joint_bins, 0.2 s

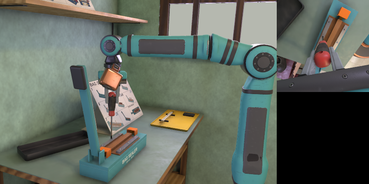R joints -28 -5 96 0 88 -114, 546 256 1045, 1 0 -100, -62 -79 0, 31. Camera -184 1004 1305, 61 -77 -21, -78 -63 3

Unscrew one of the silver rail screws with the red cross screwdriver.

128 128 128 128 126 44 50
